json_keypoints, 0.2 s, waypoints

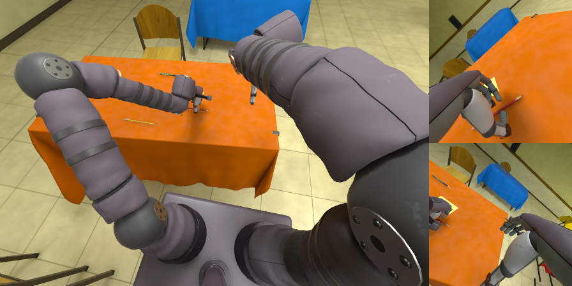R 532 -27 276, 0 0 -100, 100 0 0, 114, tips 15 -24 137, 21 109 141, 4 109 141, -13 110 136, -28 111 118. L 622 207 29, 0 0 -100, -100 -1 0, 11, tips 15 -22 121, 16 -60 122, 7 -35 79, -9 -32 70, -22 -32 63. Camera 39 14 696, 51 10 -86, 19 -98 0
{"right": {"points": [532.0, -27.1, 396.3, 464.8, -27.3, 276.4, 599.0, -27.3, 276.3], "thumb": [15.1, -24.4, 137.4], "index": [21.0, 109.2, 140.6], "middle": [3.9, 109.5, 140.5], "ring": [-12.5, 110.0, 135.9], "little": [-28.1, 111.1, 118.1]}, "left": {"points": [621.9, 207.3, 148.8, 606.4, 207.4, 28.8, 636.9, 207.6, 28.7], "thumb": [15.4, -21.9, 121.4], "index": [16.0, -59.8, 122.3], "middle": [6.7, -35.0, 79.5], "ring": [-9.1, -32.3, 69.9], "little": [-22.1, -31.8, 62.7]}}

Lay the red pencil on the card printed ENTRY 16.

{"right": {"points": [532.1, -27.1, 396.3, 465.0, -27.2, 276.2, 599.2, -27.2, 276.3]}, "left": {"points": [630.3, 251.0, 118.5, 615.9, 250.9, -1.5, 644.5, 250.9, -1.5], "thumb": [15.5, -23.8, 122.1], "index": [15.4, -60.1, 122.6], "middle": [6.6, -34.9, 79.6], "ring": [-8.9, -32.3, 70.1], "little": [-22.1, -31.6, 63.3]}}
